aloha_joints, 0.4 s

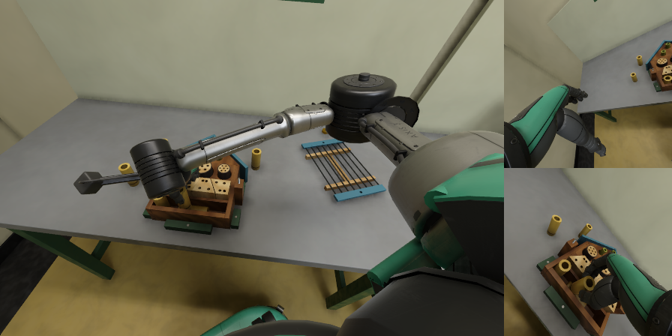R joints 86 31 -94 121 43 -96 103, 429 -33 105, -1 -1 -100, 97 -24 0, 23, tips 15 28 124, 24 66 125, 6 67 125, -10 43 57, -22 41 51. L joints 107 85 -61 117 94 -91 24, 409 331 396, 0 0 -100, -99 16 0, 96, tips 15 12 123, 21 -106 124, 4 -106 125, -13 -107 122, -28 -104 102. Torso joints 272. Base. Head -28 43. Camera 114 -39 505, 58 -34 -74, -46 -88 4
[1.868, 1.477, -1.073, 2.041, 1.647, -1.589, 0.427, 1.00, 0.015, 0.012, 0.123, 0.021, -0.106, 0.124, 0.004, -0.106, 0.125, -0.013, -0.107, 0.122, -0.028, -0.104, 0.102, 1.501, 0.546, -1.642, 2.111, 0.748, -1.680, 1.802, 0.24, 0.015, 0.028, 0.124, 0.024, 0.066, 0.125, 0.006, 0.067, 0.125, -0.010, 0.043, 0.057, -0.022, 0.041, 0.051, 0.272, 0.000, 0.000, 0.000, -0.486, 0.750]

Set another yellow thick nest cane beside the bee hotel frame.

[1.868, 1.477, -1.073, 2.040, 1.646, -1.590, 0.427, 1.00, 0.015, 0.012, 0.123, 0.021, -0.106, 0.124, 0.004, -0.106, 0.125, -0.013, -0.107, 0.122, -0.028, -0.104, 0.102, 1.536, 0.550, -1.584, 2.128, 0.809, -1.723, 1.773, 0.09, 0.016, 0.036, 0.122, 0.023, 0.061, 0.124, 0.006, 0.063, 0.124, -0.010, 0.043, 0.056, -0.022, 0.042, 0.052, 0.272, 0.000, 0.000, 0.000, -0.486, 0.750]
